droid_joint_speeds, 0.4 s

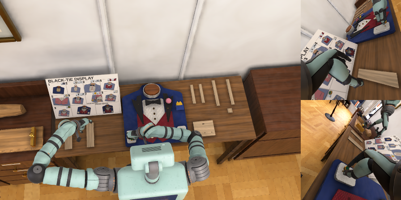R joints 47 20 -55 119 72 -91 37, 324 80 926, 1 3 -100, 26 97 3, 5, tips 13 27 105, 13 52 106, 6 37 56. L joints 39 105 -48 121 121 -41 -12, 398 339 1001, 0 0 -100, -71 71 0, 44, tips 13 -1 104, 13 -78 105, 5 -36 62. Torso joints 281. Base. Camera -231 86 2761, 40 -7 -91, -11 -99 3

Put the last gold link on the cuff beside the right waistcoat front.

[-0.06, 0.01, 0.02, -0.11, 0.02, 0.14, -0.15, 1.00, 0.000, 0.000, 0.000, 0.000, 0.000, 0.000, 0.000, 0.000, 0.000, 0.00, 0.00, 0.00, 0.00, 0.00, 0.00, 0.00, 0.45, 0.000, 0.000, 0.000, 0.000, 0.000, 0.000, 0.000, 0.000, 0.000, 0.000, 0.000, 0.000, 0.000]
